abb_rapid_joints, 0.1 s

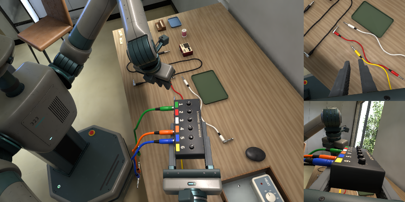R joints 93 19 -75 51 -11 79 -77, 695 38 1079, -34 94 0, 94 34 3, 70. L joints 144 29 -128 107 120 -91 140, 535 252 962, 4 34 -94, 99 -14 0, 21. Torso joints 453. Camera 777 -232 1601, -33 50 -80, 91 38 -14
T_ROB_R: MoveAbsJ [93.4,18.9,-74.7,51.2,-10.8,78.8,-76.8], vmax, fine, tool0;
T_ROB_R: g_MoveTo 70.0;
T_ROB_L: MoveAbsJ [144.1,29.2,-127.7,106.8,120.1,-90.8,139.8], vmax, fine, tool0;
T_ROB_L: g_MoveTo 21.4;
Set_torso [452.7];

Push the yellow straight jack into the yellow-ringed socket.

T_ROB_R: MoveAbsJ [93.4,19.0,-74.8,51.2,-10.6,78.8,-76.5], vmax, fine, tool0;
T_ROB_R: g_MoveTo 60.0;
T_ROB_L: MoveAbsJ [138.9,31.6,-129.2,107.0,118.1,-88.7,150.4], vmax, fine, tool0;
